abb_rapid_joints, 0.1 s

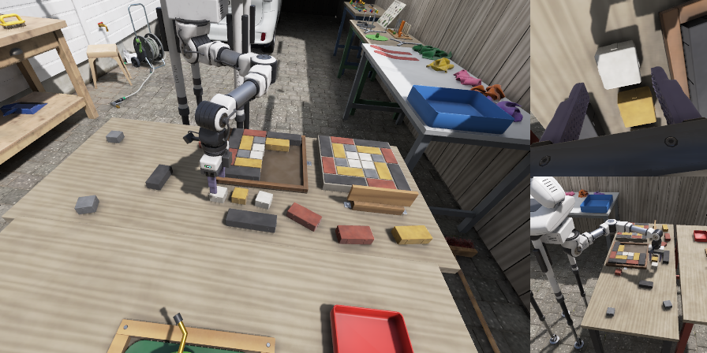R joints -61 91 90 82 89 90 75, 792 203 873, 0 -1 -100, -99 11 0, 64. Torso joints 610. Base. Camera 1328 365 1405, -74 -2 -68, -9 99 6
MoveAbsJ [-61.4,91.0,90.3,82.2,88.7,89.7,75.2], vmax, fine, tool0;
g_MoveTo 63.9;
Set_torso [610.2];
Set_base [0.0,0.0,0.0];

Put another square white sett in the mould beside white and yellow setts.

MoveAbsJ [-61.4,90.1,91.0,82.4,89.4,88.8,75.6], vmax, fine, tool0;
Set_base [-0.2,0.1,0.0];
